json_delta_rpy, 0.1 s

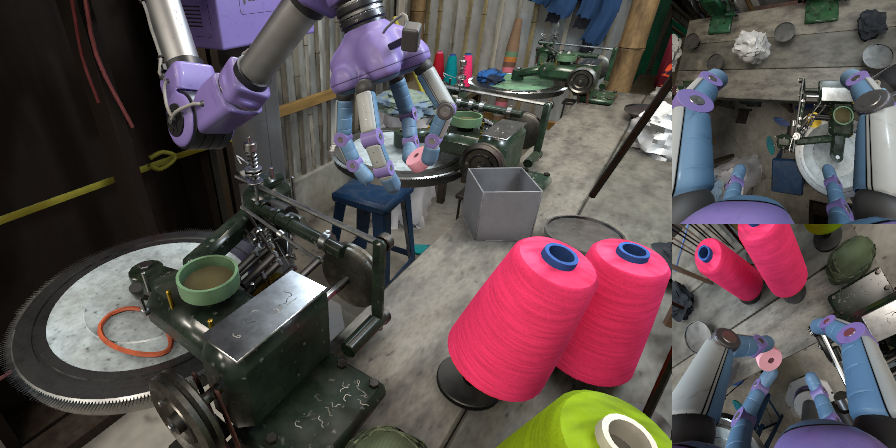R 659 -353 1033, 38 0 -93, -91 -17 -37, 78, tips 0 -33 178, 65 0 185, 0 65 185, -32 5 177. L 474 417 1282, 54 20 -82, 62 -75 23, 195, tips 0 110 179, 110 0 179, 0 -110 179, -110 0 179. Camera 895 -852 1260, -50 70 -52, 82 57 -3

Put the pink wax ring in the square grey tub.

{"right": {"position": {"x": 9.8, "y": 21.9, "z": -2.2}, "rotation": {"roll": 2.0, "pitch": 0.2, "yaw": 1.0}, "grip": 0.32}, "left": {"position": {"x": 0.1, "y": 0.0, "z": 0.0}}}
